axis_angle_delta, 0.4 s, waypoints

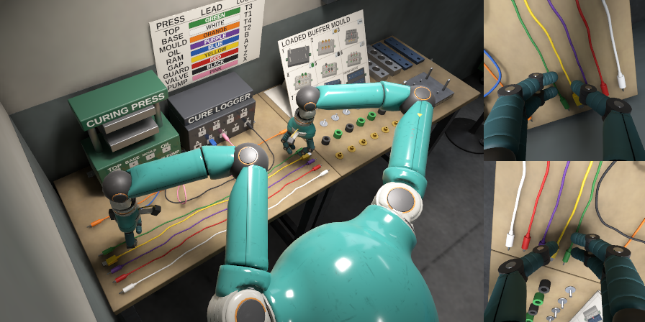R 470 -260 71, 1 -2 -100, 90 44 0, 16, tips 0 -17 146, 12 16 147, -12 16 147. L 466 321 72, 0 3 -100, -89 45 1, 17, tips 0 17 145, 12 -17 146, -12 -16 146. Base. Camera -78 385 1025, 50 -38 -78, -56 -83 5

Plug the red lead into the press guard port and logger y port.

right position: -6.3 -5.4 -2.3; rotation: 0.01 0.01 -1.00 25.9; thumb: 0.0 -0.1 0.0; index: 0.0 0.0 0.0; middle: 0.0 0.0 0.0
left position: -6.1 7.6 -2.3; rotation: 0.00 0.03 1.00 26.3; gripper: 1.7; thumb: 0.0 0.0 0.0; index: 0.0 0.0 0.0; middle: 0.0 0.0 0.0
base: 0.0 0.0 0.0
